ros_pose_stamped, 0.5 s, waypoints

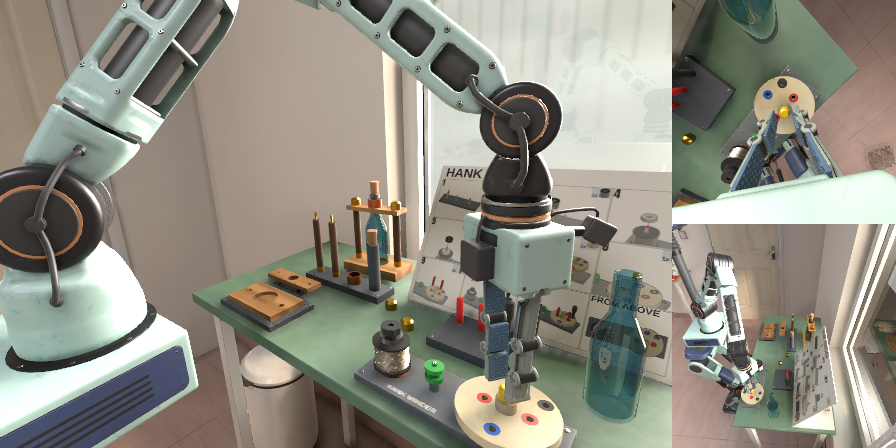R 317 -393 865, 1 0 -100, -64 -77 0, 27. Base. Camera -71 -485 1157, 73 62 -27, 63 -77 -8
pose: {position: {x: 0.3173, y: -0.3933, z: 0.8649}, orientation: {x: 0.940, y: -0.342, z: 0.004, w: 0.000}}
gripper: {position: 0.0270}
base: {forward: 0.0000, left: 0.0000, turn_left: 0.000}

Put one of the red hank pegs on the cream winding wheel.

pose: {position: {x: 0.3928, y: -0.3432, z: 0.8930}, orientation: {x: 0.934, y: -0.358, z: 0.003, w: -0.001}}
